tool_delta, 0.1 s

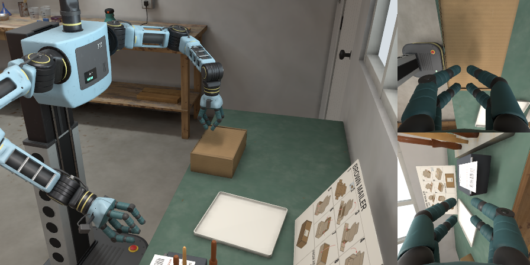R -166 721 823, 88 42 -22, -41 91 11, 24, tips 18 -20 131, 19 20 131, -19 20 131, -19 -20 131. L 54 688 1405, 0 100 0, 95 0 -31, 9, tips 19 12 131, 19 -13 131, -19 -13 131, -19 13 131. Base. Camera 1619, 0 46 89, 100 -1 0

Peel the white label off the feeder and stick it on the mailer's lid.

R499500500500500500500t500500500i500500500r500499500 L501500500500500500501t500500500i500499500m500500500r500500500 B489468500
